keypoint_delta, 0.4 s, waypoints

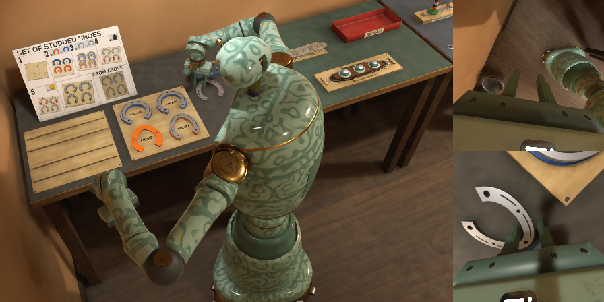R -135 1296 1474, 0 100 1, -96 0 29, 35. L -328 1178 692, 0 100 0, 70 -1 71, 35. Base. Camera 1303, -1 77 64, 100 1 0

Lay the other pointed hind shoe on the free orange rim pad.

R500499501467499508534499488 B500500500
